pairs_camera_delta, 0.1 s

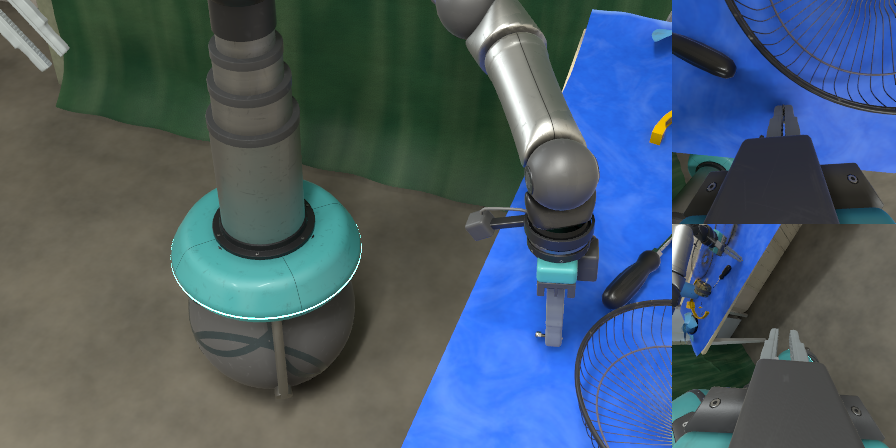R -321 -192 1024, 62 71 35, -78 60 18, 16. L 247 122 1038, 12 74 66, -20 67 -72, 3. Camera 823, -2 -73 -68

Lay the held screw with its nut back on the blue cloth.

R: position x=+0 y=+0 z=+0 rotation rx=-0.1 ry=+0.0 rz=+0.1 | L: position x=+0 y=+5 z=+3 rotation rx=-0.1 ry=+0.0 rz=+0.0 grip=-2
